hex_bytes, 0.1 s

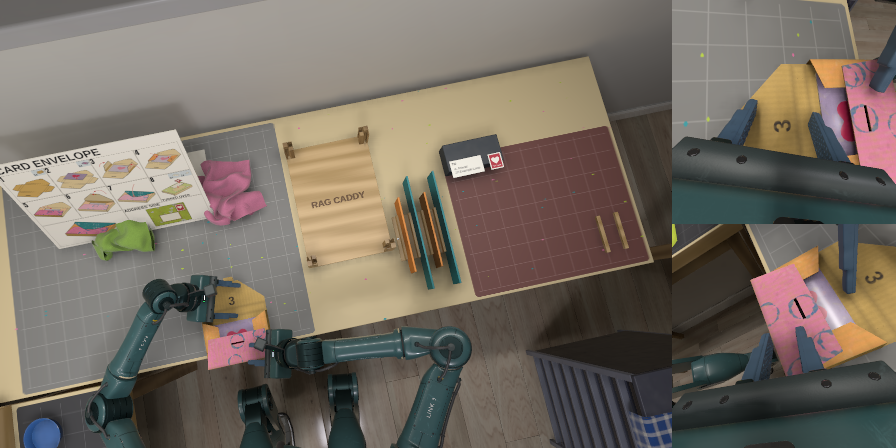R -203 1257 -120, -71 70 -7, 0 10 99, 30. L -263 1275 12, 64 77 -4, -6 0 -100, 66. Base. Camera 2092, 0 99 16, 100 0 0

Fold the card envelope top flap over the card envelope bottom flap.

8148177DA83E7F87C3BA2800800800800800800667800800800
